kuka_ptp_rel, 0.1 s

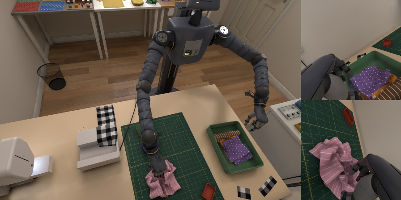R joints 57 33 -30 40 58 -48 -58, 753 -443 806, 28 -32 -90, 81 59 4, 25, tips 16 19 125, 15 74 125, 6 44 74, -10 40 66, -22 39 60. L joints 69 47 -74 89 58 -32 37, 686 168 902, 26 -34 -91, -91 23 -34, 22, tips 15 -22 124, 15 -73 126, 7 -44 75, -10 -41 66, -22 -39 59. Torso joints 629. Base. Camera 874 -573 1677, -54 23 -81, 28 96 8

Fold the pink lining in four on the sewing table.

R: PTP_REL {A1 0.35, A2 -0.44, A3 -0.22, A4 0.27, A5 -0.21, A6 -1.26, A7 0.82}
L: GRIP(21.4)
